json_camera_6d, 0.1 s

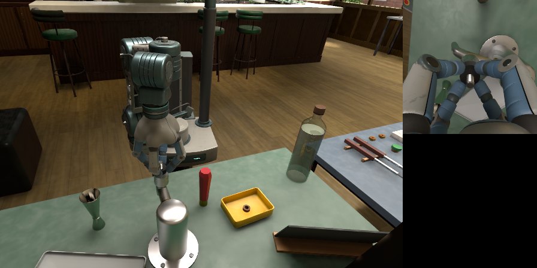R -109 86 641, -3 84 55, -8 54 -84, 27, tips 0 -23 157, 23 0 157, 0 23 158, -23 0 157. Base. Camera 1556, 4 -84 -55
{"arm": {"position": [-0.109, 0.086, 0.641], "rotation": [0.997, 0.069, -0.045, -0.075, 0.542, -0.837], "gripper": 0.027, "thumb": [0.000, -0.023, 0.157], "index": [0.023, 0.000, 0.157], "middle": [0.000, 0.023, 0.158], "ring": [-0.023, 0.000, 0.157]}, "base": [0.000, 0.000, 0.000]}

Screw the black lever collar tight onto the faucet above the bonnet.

{"arm": {"position": [-0.110, 0.087, 0.641], "rotation": [0.843, 0.316, -0.435, -0.537, 0.441, -0.719], "gripper": 0.012, "thumb": [0.000, -0.021, 0.156], "index": [0.019, 0.000, 0.156], "middle": [0.001, 0.019, 0.156], "ring": [-0.020, -0.001, 0.156]}, "base": [0.000, 0.000, 0.000]}
